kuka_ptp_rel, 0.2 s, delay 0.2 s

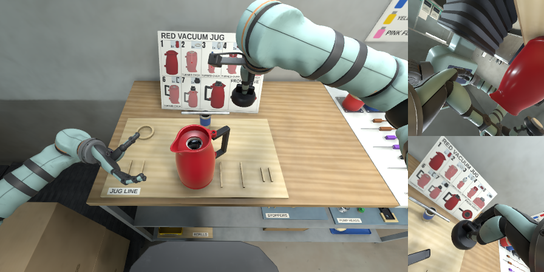R joints 79 45 -51 114 106 -139 138, 488 -103 1127, 2 -1 -100, 97 -24 2, 6, tips 13 30 105, 17 48 106, 2 48 105. L joints 18 55 -26 103 -55 96 -41, 345 153 1042, 29 -93 21, 95 30 3, 81, tips 13 22 96, 18 -101 97, 3 -101 98. Torso joints 298. Base. Head 0 48. Camera 108 1 1419, 61 0 -79, 0 -100 0

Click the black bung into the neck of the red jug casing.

R: PTP_REL {A1 -0.57, A2 -2.26, A3 1.38, A4 2.68, A5 -1.01, A6 1.56, A7 -5.25}
R: GRIP(0.0)
